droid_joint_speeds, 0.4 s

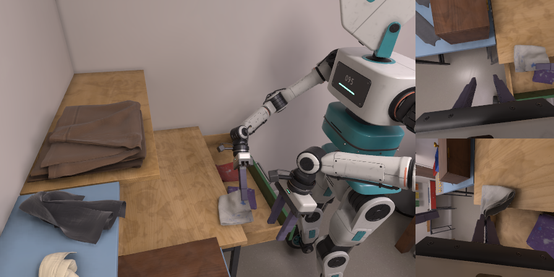R joints 45 13 -62 67 -95 52 32, 499 108 816, 3 76 -65, -2 -65 -76, 4. L joints 106 64 -123 113 -101 64 59, 457 328 909, 20 3 -98, 14 -99 0, 50. Torso joints 409. Base. Camera 736 825 1575, -10 -83 -55, -99 10 3

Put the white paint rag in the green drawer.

[0.03, 0.13, -0.08, 0.36, -0.17, 0.04, 0.35, 1.00, 0.00, 0.00, 0.00, 0.00, 0.00, 0.00, 0.00, 0.61, 0.000, 0.000, 0.000, 0.000]
